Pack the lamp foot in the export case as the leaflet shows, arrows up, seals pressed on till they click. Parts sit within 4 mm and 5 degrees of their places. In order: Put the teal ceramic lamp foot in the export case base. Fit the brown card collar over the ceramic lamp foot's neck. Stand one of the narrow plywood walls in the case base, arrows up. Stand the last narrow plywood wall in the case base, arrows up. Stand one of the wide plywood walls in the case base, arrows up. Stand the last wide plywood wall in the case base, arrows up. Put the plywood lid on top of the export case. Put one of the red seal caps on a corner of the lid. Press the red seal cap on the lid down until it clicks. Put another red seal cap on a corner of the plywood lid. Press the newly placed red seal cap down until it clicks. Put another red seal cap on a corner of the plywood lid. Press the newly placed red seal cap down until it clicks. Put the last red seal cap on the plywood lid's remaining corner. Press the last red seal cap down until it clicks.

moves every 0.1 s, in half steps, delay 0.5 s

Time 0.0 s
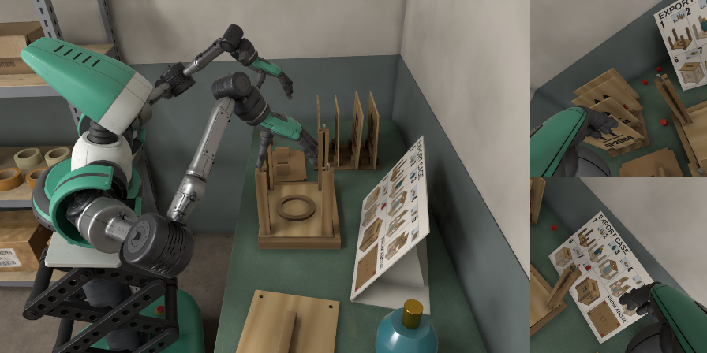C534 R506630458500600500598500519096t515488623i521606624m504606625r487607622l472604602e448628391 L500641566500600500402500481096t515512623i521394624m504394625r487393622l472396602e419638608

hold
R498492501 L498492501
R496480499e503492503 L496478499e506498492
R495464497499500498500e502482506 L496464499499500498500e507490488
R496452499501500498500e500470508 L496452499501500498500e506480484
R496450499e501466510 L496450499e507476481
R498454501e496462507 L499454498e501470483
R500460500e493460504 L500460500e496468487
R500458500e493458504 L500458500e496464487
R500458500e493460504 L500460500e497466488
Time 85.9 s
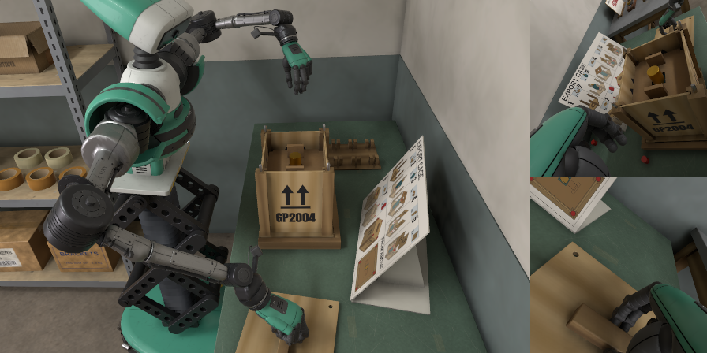C534 R503717405500600500597500476019t515528624i523562625m506562625r490540563l478540556e414616397 L519639581499600500455500590040t514481625i524426625m506426626r490460566l478461559e443606651

R504406534
R504398545500498500500e461492503
R505400546500496500500t502527490r500501498l500501498e469498507
R507402546500496500500
R506404544500496500500
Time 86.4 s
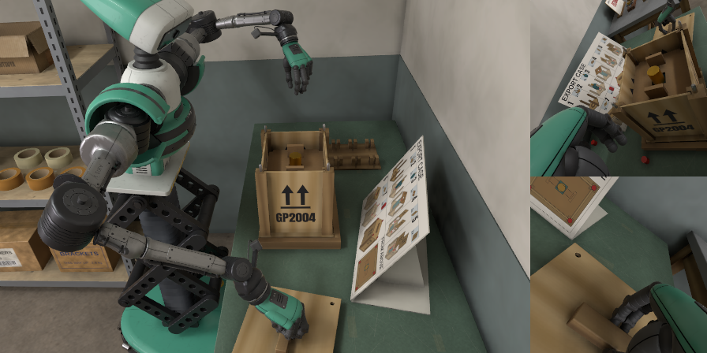C534 R503709407500600500597500476019t515528624i523562625m505562626r490541559l479541553e409614397 L519639580499600500455500590040t514481625i524426625m506426626r490460566l478461559e443606651

R507402546
R505402546498498501500i498487495r500501499
R505402546498496501500
R506404550500496500500
R508408556
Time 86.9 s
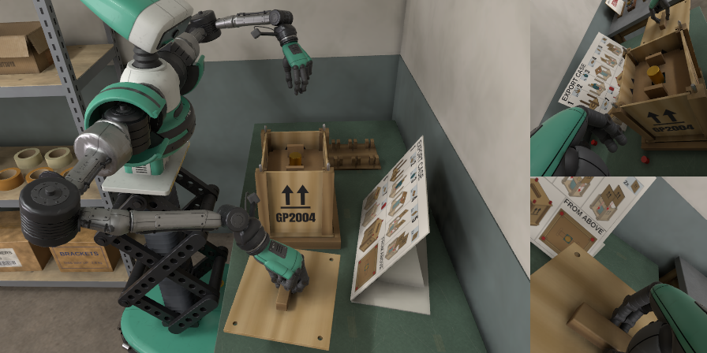C534 R504682419500600500598499479019t515528624i523562625m506562626r490542556l478542551e401613399 L519639580499600500455500590040t514481625i524426625m506426626r490460566l478461559e443606651

R510414564500496500500
R510422572500496500500
R511432582500496500500
R511448590500496500500
R511462599502496499500
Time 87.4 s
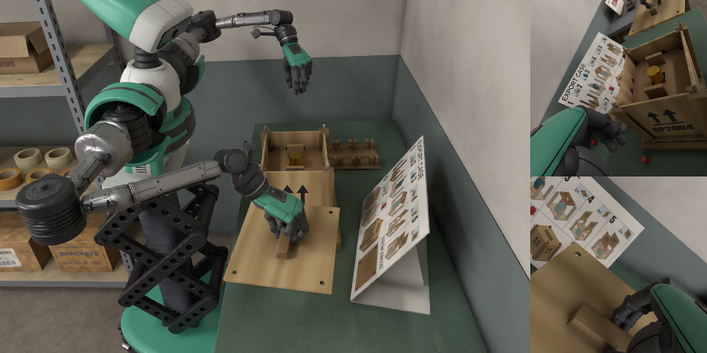C534 R506656432501600499598499482019t515528624i523562625m506562626r490543555l478542551e405612398 L519639580499600500455500590040t514481625i524426625m506426626r490460566l478461559e443606651

R513480602e601480513
R513492604500498500500e604472522
R513498604500496500500
R512502607
R512502607502496499500
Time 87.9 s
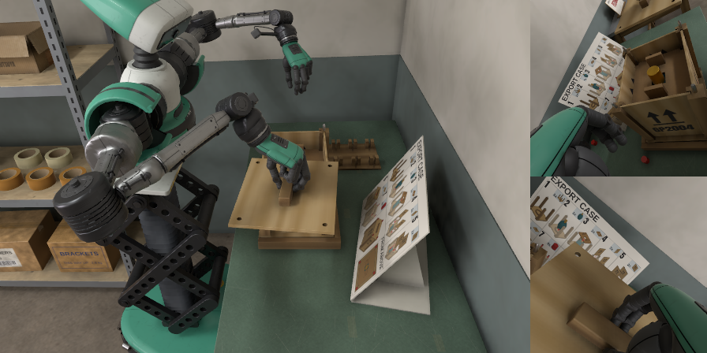C534 R508640455501600499599499486019t515528624i523562625m506562626r490543555l478542551e427609398 L519639581499600500455500590040t514481625i524426625m506426626r490460566l478461559e443606651

R512504607
R511508605500496500500
R511510605500496500500t501527490
R511512605502496499500
R509512597
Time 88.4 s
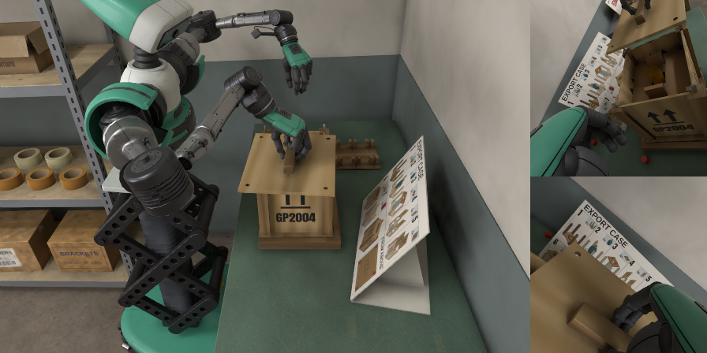C534 R512640484501600499599499488019t515528624i523562625m506562626r490543555l478542551e456604409 L519639581499600500455500590040t514481625i524426625m506426626r490460566l478461559e443606651

R506514573501498498500
R504514545
R501508518500498500500
hold
hold
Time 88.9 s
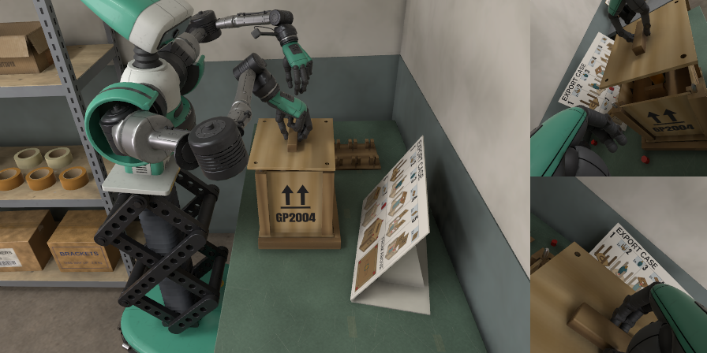C534 R515643513501600498600499491019t515528624i523562625m506562626r490543555l478542551e478602431 L519639581499600500455500590040t514481625i524426625m506426626r490460566l478461559e443606651

hold
R500502500499498498500
R502508499497496497500
R501506498
hold
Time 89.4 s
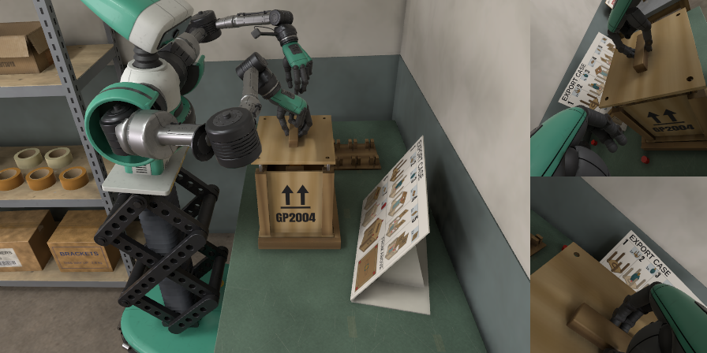C534 R516646519501600498600499492019t515528624i523562625m506562626r490543555l478542551e481602436 L519639580499600500456500590040t514481625i524426625m506426626r490460566l478461559e443606651

hold
hold
R498500501498500501500
R498504501
R500506500
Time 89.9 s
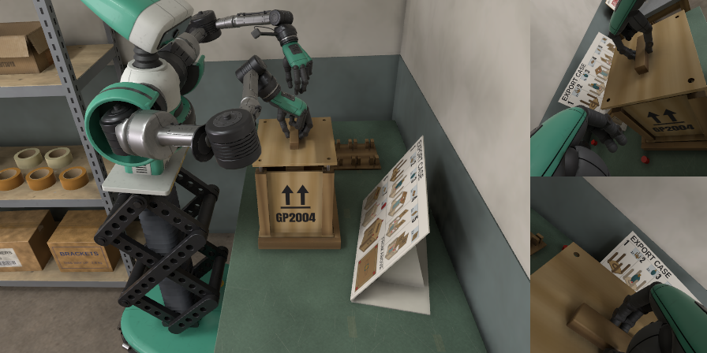C534 R516647518503600497600497494019t515528624i523562625m506562626r490543555l478542551e481603436 L519639581499600500455500590040t514481625i524426625m506426626r490460566l478461559e443606651

R500508500
R500508500
R498508501
R498508501
R498508501
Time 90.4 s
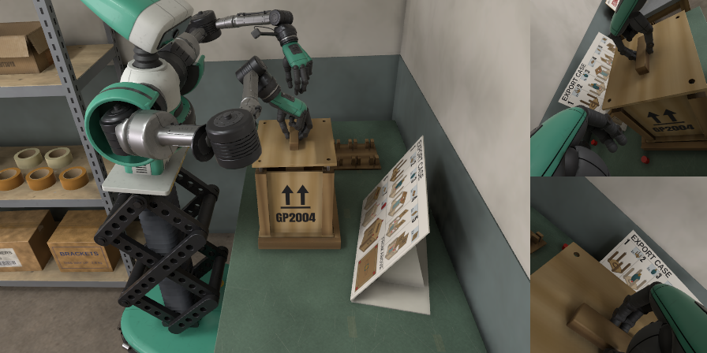C534 R516648518502600496600497494019t515528624i523562625m506562626r490543555l478542551e481603436 L519639581499600500455500590040t514481625i524426625m506426626r490460566l478461559e443606651

R500506500
R500506500
R500508500
R498508501
R498506501
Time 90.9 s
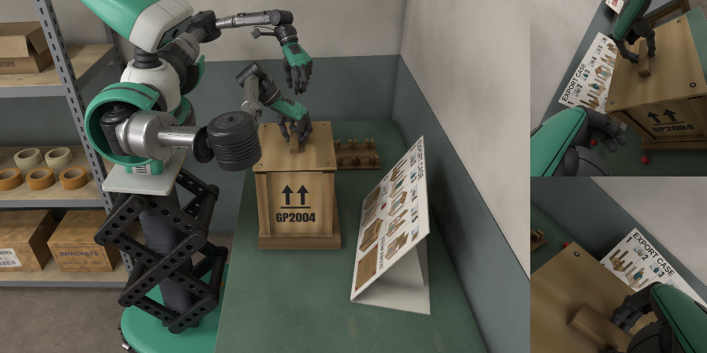C534 R516651518502600496600497494019t515528624i523562625m506562626r490543555l478542551e481604436 L519639581499600500455500590040t514481625i524426625m506426626r490460566l478461559e443606651

R500506500
R500506500
hold
R500498500
hold
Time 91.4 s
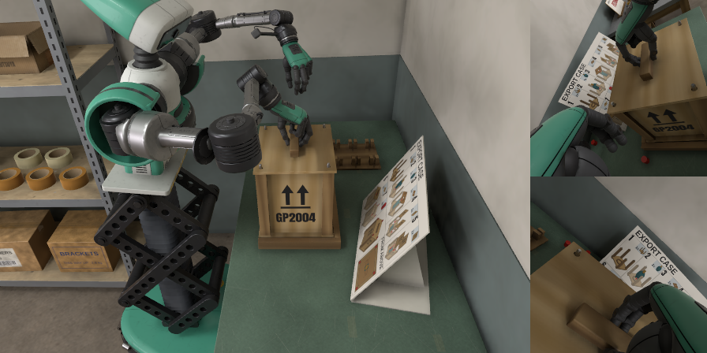C534 R516654518502600496600497494019t515528624i523562625m506562626r490543555l478542551e482605436 L519639581499600500455500590040t514481625i524426625m506426626r490460566l478461559e443606651

R500498500
hold
hold
hold
Rt500514496i500494498m500492497 L510518497500498500500t501497500i500501500m500501500
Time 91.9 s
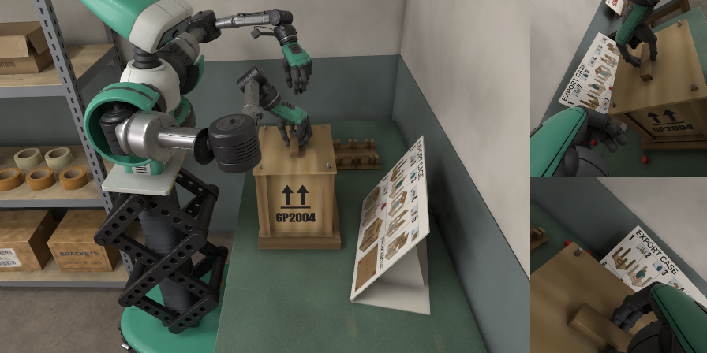C534 R516654518502600496600497494019t515528624i523562625m506562626r490543555l478542551e482605436 L519639581499600500455500590040t514481625i524426625m506426626r490460566l478461559e443606651

R498496499t501500500i500499500m500499500 L522542496500496500500t501492499i500504500m500504499r500500499l501500499
R500494500t500499500i500501500m500501500 L536566494500494500500t501498500i500501500m500501500r501500500l501500500
R500490500t500499500i499502500m500502500 L545584491500494500500t500493499i500504499m500504499r500500499
R499472498t500499500i500502500m500502500 L549594490500492500500t500501500i500501500m500501500r500500501l500500501
R502458491t500498500i500503500m500503500 L549596488499490498500
R505456459t500493499i500508500m500510499r500499504l500499503 L546596485501490498500
R509462423t500494500i500509500 L543596482501488498500
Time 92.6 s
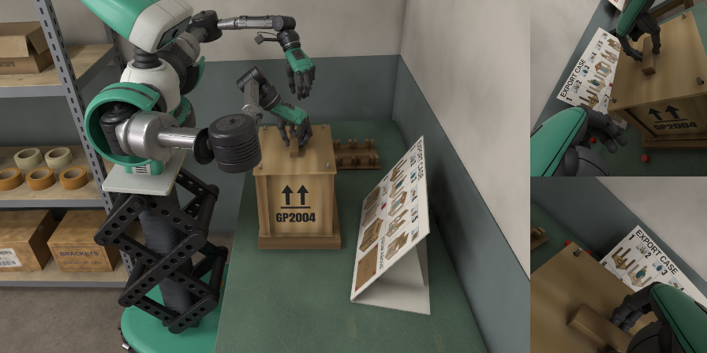C534 R516654518502600496600497494022t515526625i523563625m506563626r490543555l478542551e482605436 L523648580499600500453500588032t515476624i524429625m506429625r490460566l479461559e446605650

R511470399r500498507l501498506 L541596476499482498500
R512478390502500501500r500499504l500499503 L539596470499474498500
R513480392 L534596467501468498500e556522463
R512480395501502502500r500500502l500500502 L531596462501466498500e552532462
R512480395t500501500i501500500r500499503 L528596459499464498500e554538456
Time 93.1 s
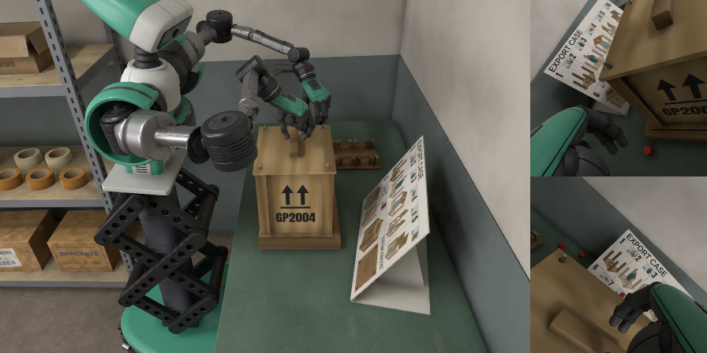C534 R517644510503600496600497494036t515520624i523571625m506572626r490542558l478541553e476602428 L536674576499600500446499584032t515477624i524429625m506430625r490460567l479461560e459606645

R514480394r500500502 L524588460499466498500
R514480394r500500502l500500502 L517572470499476498500
R514480394 L512548482499486498500
R512480395501502502500l501500501 L504524493
R512480395502502501500
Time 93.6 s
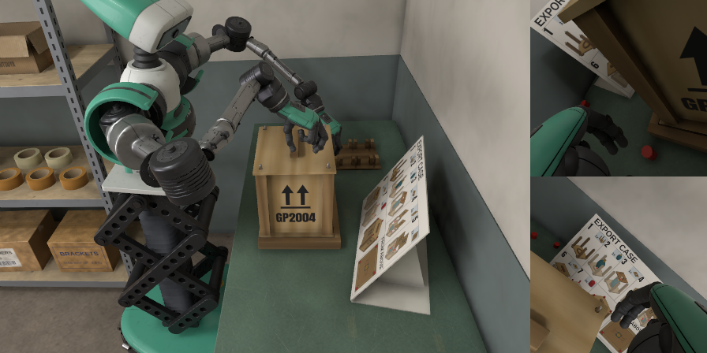C534 R521638481501600498600498493040t515519624i523574625m506574625r490540564l478540557e455604408 L546701567499600500424499565032t515477624i524429625m506430625r490460567l479461560e474612635

R512480395
R511482399
R509484423
R506490448
R503494474
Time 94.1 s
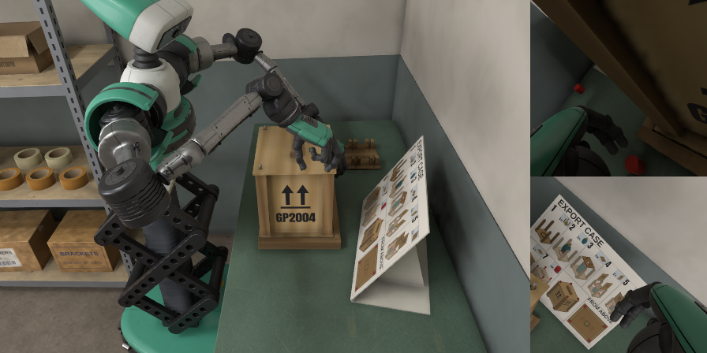C534 R524633452500600499600499493040t515519624i524574625m506574625r490540566l479540559e437607400 L548712562499600500417499556032t515477624i524429625m506430625r490460567l479461560e479619629

hold
R500498500 L500500500
hold
L500502500t500498500i500503500m500502500
R500500500501500502500 L502514499502498499500t500496500i500505500m500504500
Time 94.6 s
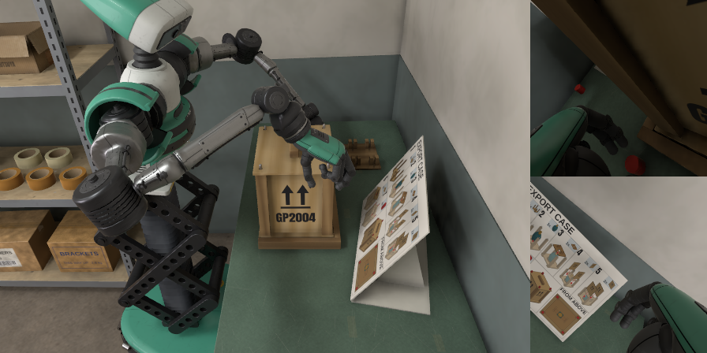C534 R526630433501600500600499493040t515519624i524574625m506574625r490540566l479540559e430608398 L548712562499600500417500556032t515477624i524429625m506430625r490460567l479461560e479619629

L501528498i500505500m501505500
L499534498t500496500i500506500m501505500
L498530501t500497500i500506500m500505500
L500516500t500497500i500506500m500505500
L500504500t500497500i500506500m500505500
Lt500501500i500501500m500505500
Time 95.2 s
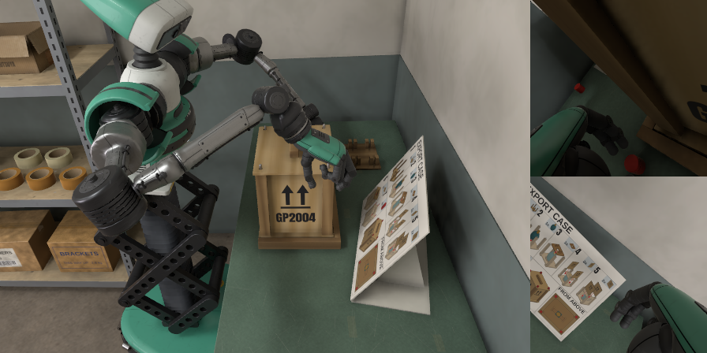C534 R526630433500600500600500493040t515519624i524574625m506574625r490540566l479540559e430608398 L548714562500600500417499555027t515474624i524433626m506432625r490460567l479461560e480621628

Lm500505500
Lt500498500i499503499m500501500r500500499
Lt500492499i499506499m500501499l500500499
Lt500489498r500500497l500500497
L500500500m500502499r500500497l501500497
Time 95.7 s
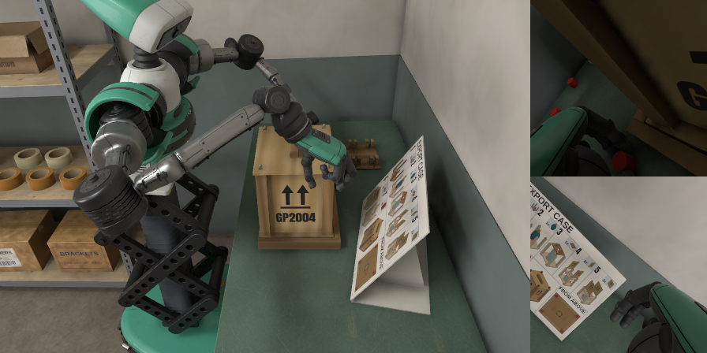C534 R527630433500600500600500493040t515519624i524574625m506574625r490540566l479540559e430608398 L548720562500600500417499555017t515471624i524440626m507440625r490460567l479461560e480624627

Lt501490498i499506498m500504499r500500497
Li499507498r500500497l501499498
L500498500t502491498m499504498r500500497l500500498
L500480500
L499458504t502490497r500500497l500500498
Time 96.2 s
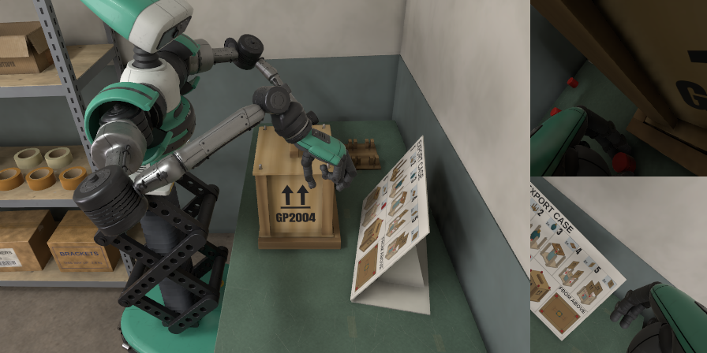C534 R527630433500600500600500493040t515519624i524574625m506574625r490540566l479540559e430608398 L548720562500600500417499555015t514471625i524441626m507441625r490460565l479461558e480624627

L497432518e484456525
L495416533t502489497r500499497l500499498
L493406540i498507497l500499498
L491406540500502500500t502488497i498508497m500504498
L493406540t502487497r499499499
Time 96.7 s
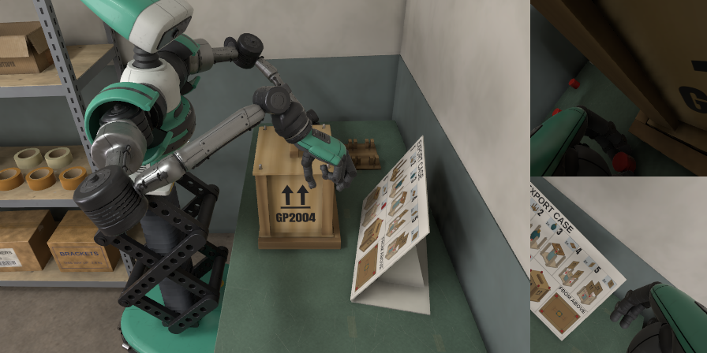C534 R527630433500600500600500493040t515519624i524574625m506574625r490540566l479540559e430608398 L548715562500600500417500555014t515471625i525442626m506442625r490460560l479460555e479621629

L493404540l500499499e457470531
L493402533r500499499e460472526
L493400525501502502500r500499499e461478524
L490398509e473478516
L488400489
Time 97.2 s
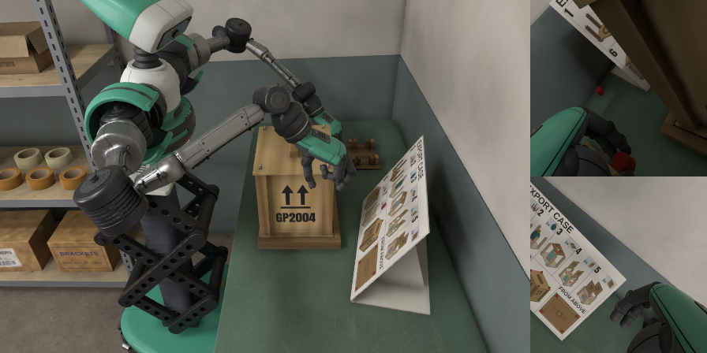C534 R527630433500600500600500493040t515519624i524574625m506574625r490540566l479540559e430608398 L547691572501600501417500556014t515471624i524442626m506442625r490459557l479459552e469610640

L488412460
L488426435
L487444416
L488456408
L490464405e549462453
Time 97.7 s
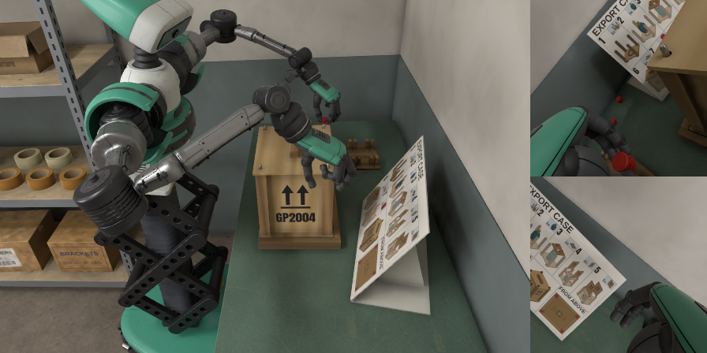C534 R526630433500600500600500493040t515519624i524574625m506574625r490540566l479540559e430608398 L544664577500600501417500556014t515471625i524442626m506442625r490458556l478458551e460604645

L489466412e544458450
L491478432e533474462
L494490456e522490475
L496498480e511494487
hold
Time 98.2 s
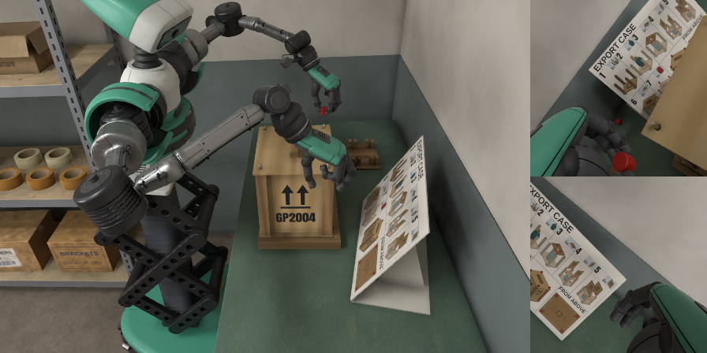C534 R527630433500600500600500493040t515519624i524574625m506574625r490540566l479540559e430608398 L541649555500600501417499556014t515471625i524442626m506442625r490458556l478458551e470595636

hold
hold
hold
L500504500
L500508500
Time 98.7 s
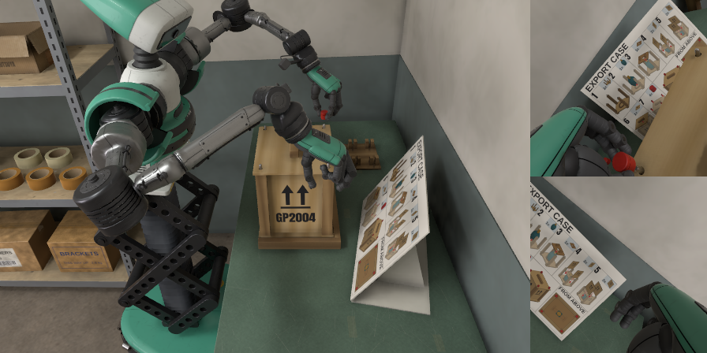C534 R527630433500600500600500493040t515519624i524574625m506574625r490540566l479540559e430608398 L539646544500600501417499556014t515471625i524442626m506442625r490458556l478458551e475591630

L501510502
L499510502
L498510501
L500510500i498509497m500503499r500499499
L500510500
L500510500
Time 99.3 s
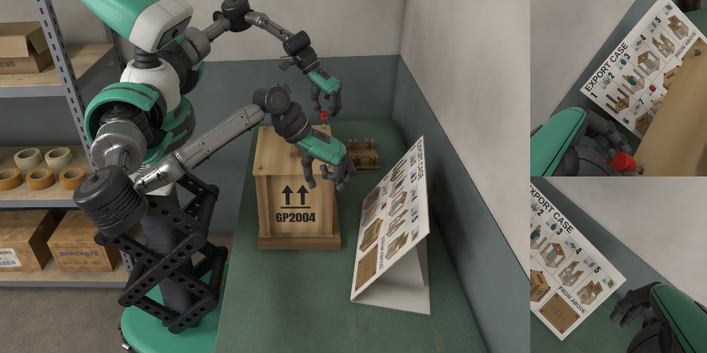C534 R527630433500600500600500493040t515519624i524574625m506574625r490540566l479540559e430608398 L539647544500600501417499556014t515471625i524442626m506442625r490458556l478458551e475592630

L498508501
L498508501
L500510500
L500510500
L500510500t501489497m500503499
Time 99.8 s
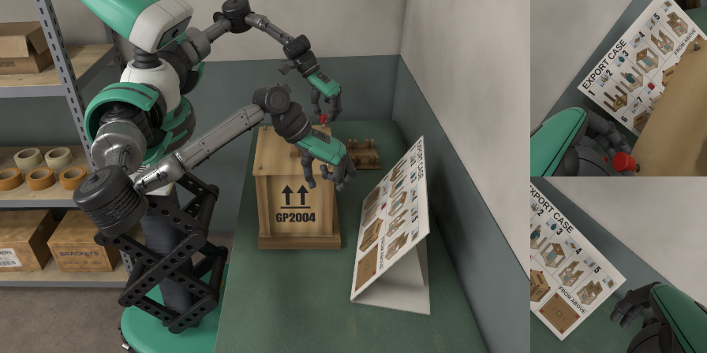C534 R527630433500600500600500493040t515519624i524574625m506574625r490540566l479540559e430608398 L539650544500600501417499556014t515470625i524441626m506441625r490457556l478458551e475593631

L500510500t501491498i498508498m500502500
hold
hold
Lm500503499r500500501
hold
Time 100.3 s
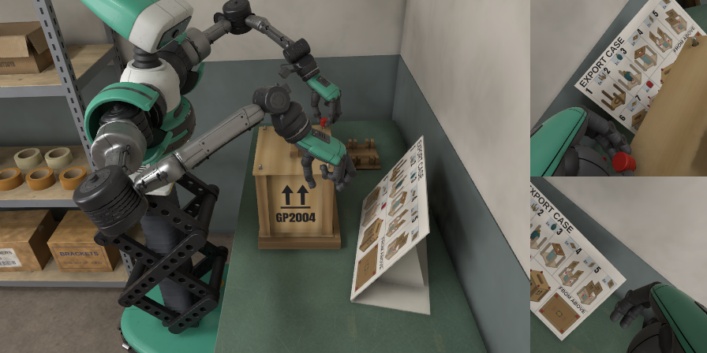C534 R527630433500600500600500493040t515519624i524574625m506574625r490540566l479540559e430608398 L539653544500600501417499556014t515470624i524441626m506441625r490457556l478458551e475594631

Lt501493498i499506498m500502499
Lt500497500i500502500m500501500r500500499
L500496500t500501500i500499500m500499500
L500494500t500501500i500499500m500498500
L498490501t500502500i499498500m500498500
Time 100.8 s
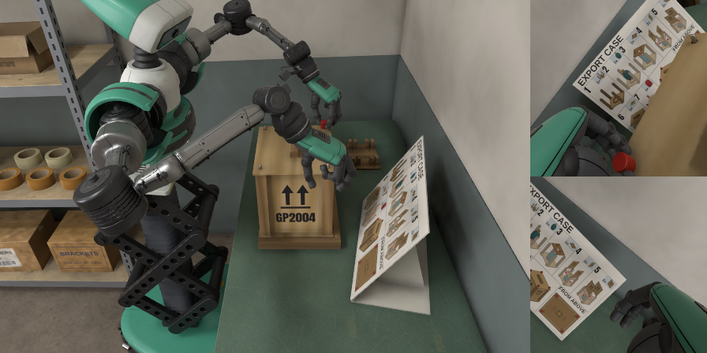C534 R527630433500600500600500493040t515519624i524574625m506574625r490540566l479540559e430608398 L539654544500600501417499556014t515471625i524441626m506441626r490457556l478458551e476594631

L498480501t500502500i499497500m500497500
L504468499t500505500i499493500m500493500r500500501l500501501
L522472490t501509500i500488499m500489500r500503503
L538486479498500501500t501509500i500488499m500489500r500502506l501502505
L532502481t501504499m500492499r500501504l501501504
L516516491i500497499r500500503e511498487
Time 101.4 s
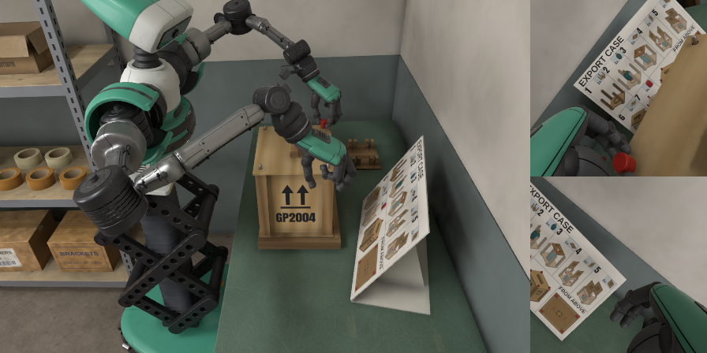C534 R527630433500600500600500493040t515519624i524574625m506574625r490540566l479540559e430608398 L539652544500600501417499556019t514473625i524439627m506439626r490457556l478458551e475593631

L506520498r500499504l501502503
L501522502t500499500
L499530502t499498500l500501502
L501536502t499497501m500501500r500500502l500500501
hold
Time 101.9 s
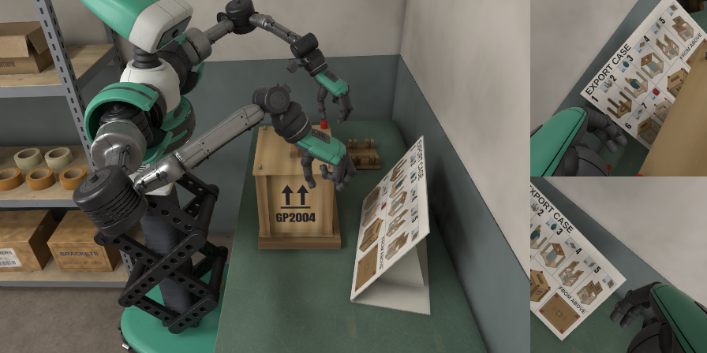C534 R527630433500600500600500493040t515519624i524574625m506574625r490540566l479540559e430608398 L545649540499600500417499556041t515482624i523425626m506426625r490459561l479460555e479592626

L501536504r500501501l500499501
Lt501497501
Ll500499501
L504532505t502497501
L504516505t502497501
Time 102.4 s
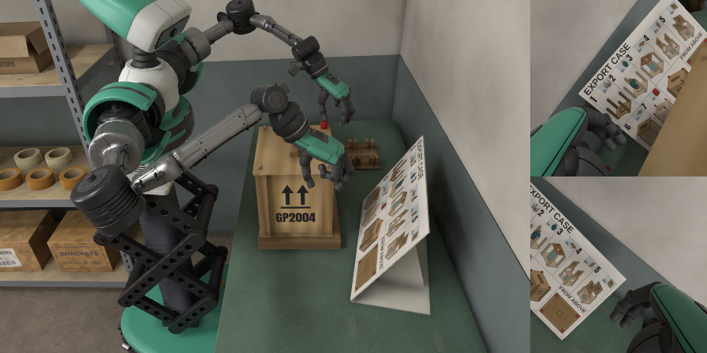C534 R526629433500600500600500493040t515519624i524574625m506574625r490540566l479540559e430608398 L546650540500600500417500556042t514482624i523426625m506425625r490459565l479462558e480592625

L500494508t502497501
L487474533497506497500
L468460561497512497500t500499500
L453472582499516496500t500501499e430514570
L448496588499516498500t499502499
L452522587500518500500
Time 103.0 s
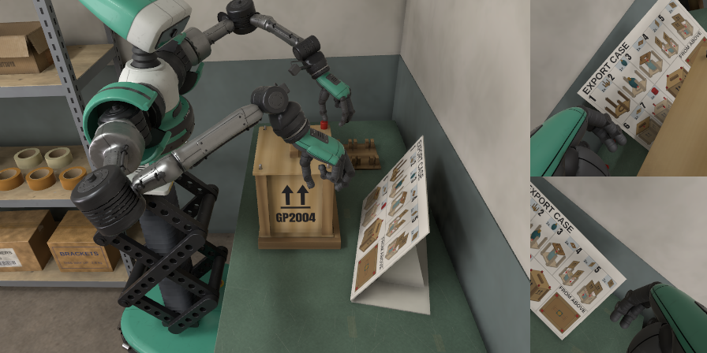C534 R526630433500600500600500493040t515519624i524574625m506574625r490540566l479540559e430608398 L545650541498600501417498556040t515480625i523426625m506426625r490460566l479461559e479592626

L455540583501520502500
L457552581501522502500
L458558579501522502500
L459560576501522502500
L459562574500520500500
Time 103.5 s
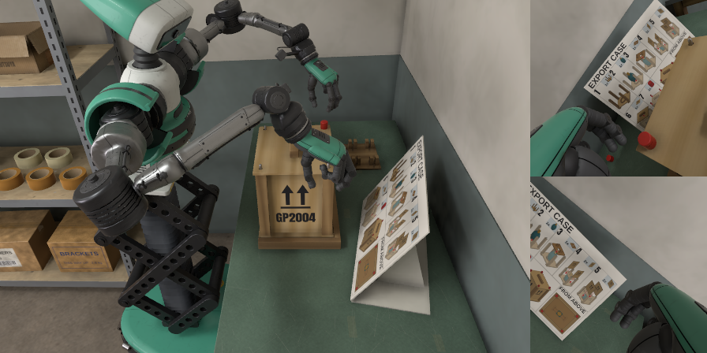C534 R526630433500600500600500493040t515519624i524574625m506574625r490540566l479540559e430608398 L536645559501600500424501566039t515480624i523426625m506426625r490460566l479461559e461599643

L460564572500518500500
L460566572501518502500
L461564574501520502500
L461564574500520500500
L461564574502518499500
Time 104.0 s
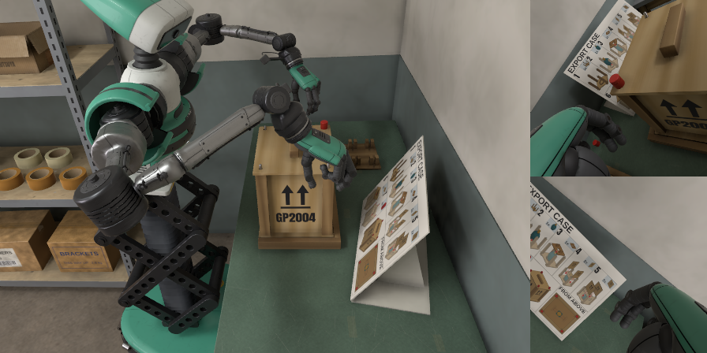C534 R526630433500600500600500493040t515519624i524574625m506574625r490540566l479540559e430608398 L524660581500600500439500579040t515481624i523426625m506426625r490460566l479461559e441611652

L460564572502518499500e460522497
L460564572500518500500e470518498
L462562571500520500500e477510498
L461564574502520501500e487502499
L463562573502518499500e492494500
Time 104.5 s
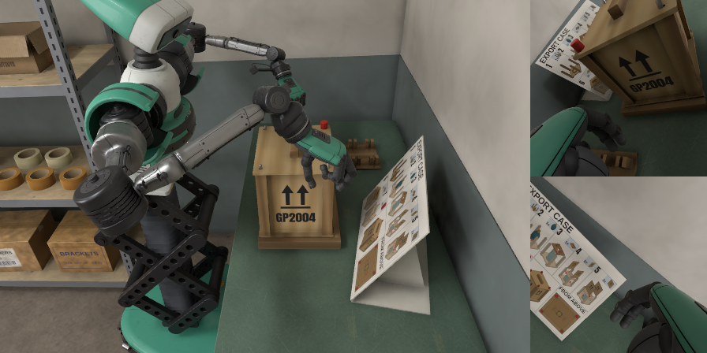C534 R527630433500600500600500493040t515519624i524574625m506574625r490540566l479540559e430608398 L513678601500600499454501589040t515481624i523426625m506426625r490460566l479461559e426617654

L460564572500518500500e502490501
L463560567500518500500e515490502
L474550549502512499500e515490502
L487536529502508499500e519492501
L495520512e511494501
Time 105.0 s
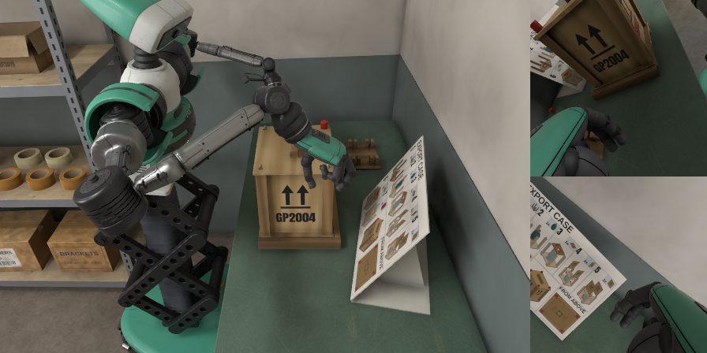C534 R527630433500600500600500493040t515519624i524574625m506574625r490540566l479540559e430608398 L502695621500600500470500595040t515481624i523426625m506426625r490460566l479461559e420619653

hold
hold
hold
hold
hold
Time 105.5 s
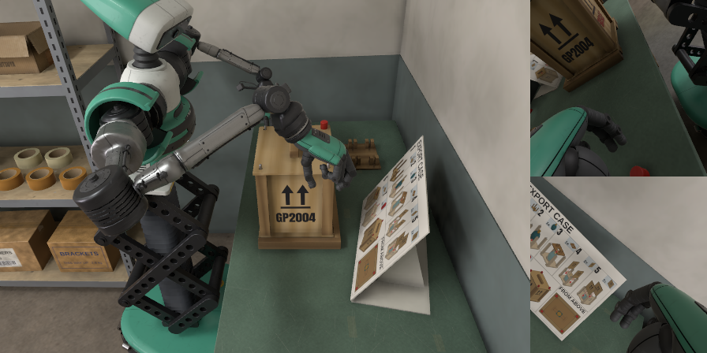C534 R527630433500600500600500493040t515519624i524574625m506574625r490540566l479540559e430608398 L495709634500600500482500598040t515481624i523426625m506426625r490460566l479461559e424617654

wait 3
L504510501t500495500i500504500m500505500
L507522504
L508534506i500504500
L507540504t500496500i500504500m500505500
L502536501502500499500i500504500
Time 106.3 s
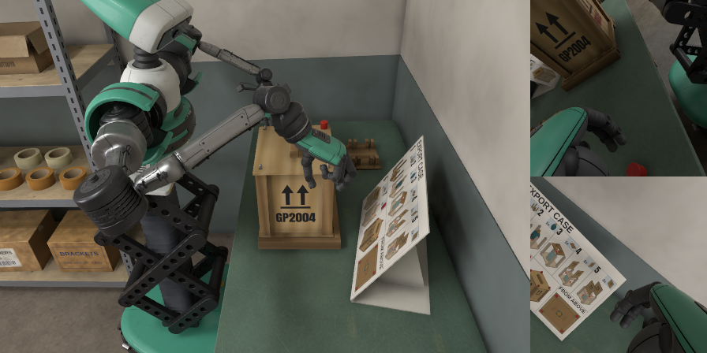C534 R527630433500600500600500493040t515519624i524574625m506574625r490540566l479540559e430608398 L495709634500600500482500598040t515481624i523426625m506426625r490460566l479461559e423617654

L500526500t500497500i500504500m500505500
L500514500t500497500i500504500m500505500
Lt500496500i500504500m500505500
Li500504500m500505500
Lt500496500i500504500m500505500
